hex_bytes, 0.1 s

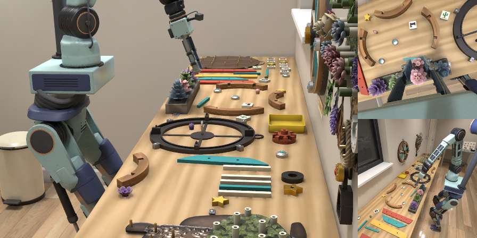R 56 414 2062, 34 94 -7, -19 0 -98, 37. Base. Camera 1368, -1 29 96, 100 3 0

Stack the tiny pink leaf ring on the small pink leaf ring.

7727BB7B880F8147EDBED800800800
